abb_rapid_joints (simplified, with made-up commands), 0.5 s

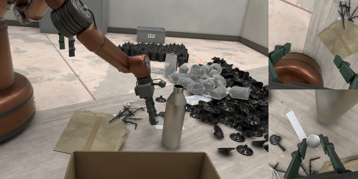R joints 44 35 -39 55 23 -49 76, 703 -443 78, 23 -21 -95, -68 -74 0, 44. L joints 44 10 -64 116 19 -114 83, 427 -66 319, 0 0 -100, 0 -100 0, 138. Torso joints 16. Camera 101 -1151 609, 52 76 -39, 84 -54 6
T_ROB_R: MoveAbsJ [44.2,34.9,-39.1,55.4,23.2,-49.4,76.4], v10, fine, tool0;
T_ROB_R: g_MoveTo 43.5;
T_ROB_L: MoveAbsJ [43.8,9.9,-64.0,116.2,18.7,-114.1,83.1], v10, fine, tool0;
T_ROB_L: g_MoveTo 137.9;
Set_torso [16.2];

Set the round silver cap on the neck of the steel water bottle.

T_ROB_R: MoveAbsJ [38.3,50.3,-37.6,83.4,31.1,-57.9,63.6], v300, fine, tool0;
T_ROB_R: g_MoveTo 34.6;
T_ROB_L: MoveAbsJ [49.0,11.7,-73.3,112.3,9.3,-97.6,76.5], v150, fine, tool0;
T_ROB_L: g_MoveTo 124.0;
